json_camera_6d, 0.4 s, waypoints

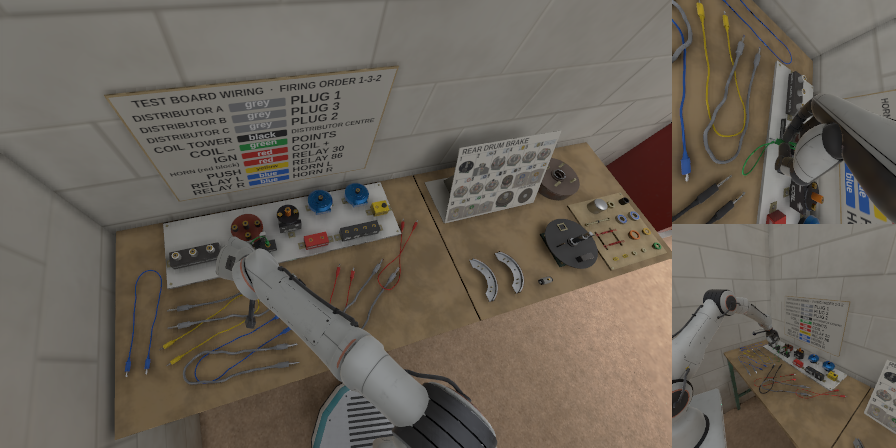R -242 134 892, 19 14 97, -96 -20 22, 0, tips 24 60 155, 25 85 156, 9 64 90, -15 60 81, -31 59 73. Base. Camera 989, 11 -43 -89
{"arm": {"position": [-0.242, 0.134, 0.892], "rotation": [-0.224, 0.970, -0.099, -0.955, -0.198, 0.220], "gripper": 0.000, "thumb": [0.024, 0.060, 0.155], "index": [0.025, 0.085, 0.156], "middle": [0.009, 0.064, 0.090], "ring": [-0.015, 0.060, 0.081], "little": [-0.031, 0.059, 0.073]}, "base": [0.000, 0.000, 0.000]}

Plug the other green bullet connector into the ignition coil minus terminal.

{"arm": {"position": [-0.203, 0.068, 0.890], "rotation": [-0.227, 0.950, 0.214, -0.923, -0.280, 0.264], "gripper": 0.000, "thumb": [0.026, 0.072, 0.149], "index": [0.027, 0.074, 0.151], "middle": [0.009, 0.064, 0.089], "ring": [-0.014, 0.061, 0.080], "little": [-0.031, 0.059, 0.073]}, "base": [0.000, 0.000, 0.000]}
